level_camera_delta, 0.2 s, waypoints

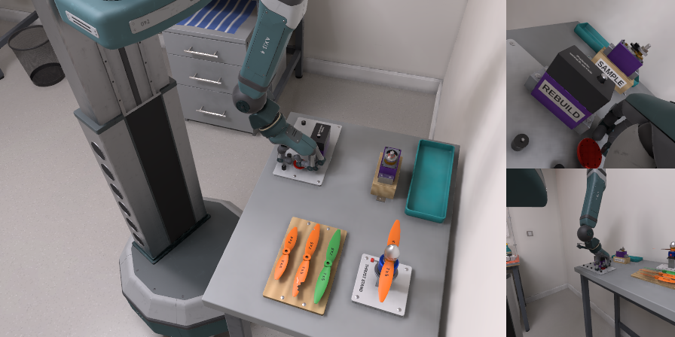R 62 840 746, 0 100 0, 92 0 -38, 23, tips 16 20 107, 17 73 107, 6 43 74. Base. Camera 844, -5 75 66, 100 6 0

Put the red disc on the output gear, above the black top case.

R500501500500500499493t501505500i500495501m500500500 B500500500
